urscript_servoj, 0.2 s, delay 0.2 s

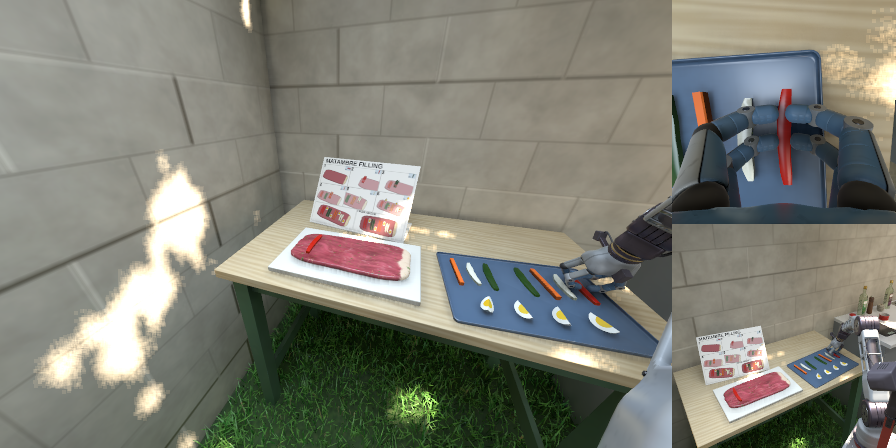R joints 52 41 84 21 37 42, 799 -533 15, 37 -12 -92, -32 -95 0, 6, tips 18 -12 129, 18 9 129, -18 14 131, -18 -14 131. Torso joints 309. Base. Camera 333 186 460, 89 -4 -46, -4 -100 0
servoj([0.9045, 0.7203, 1.4665, 0.3600, 0.6542, 0.7340])
rq_move(243)
set_thumb([0.018, -0.012, 0.129])
set_index([0.018, 0.009, 0.129])
set_middle([-0.018, 0.014, 0.131])
set_ring([-0.018, -0.014, 0.131])
set_torso([0.309])
set_base([0.000, 0.000, 0.0000])

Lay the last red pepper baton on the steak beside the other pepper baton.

servoj([0.9040, 0.7123, 1.4661, 0.3572, 0.6619, 0.7383])
rq_move(255)
set_thumb([0.018, -0.010, 0.128])
set_index([0.018, 0.004, 0.126])
set_middle([-0.018, 0.005, 0.126])
set_ring([-0.018, -0.004, 0.126])
set_base([0.000, 0.000, -0.0005])
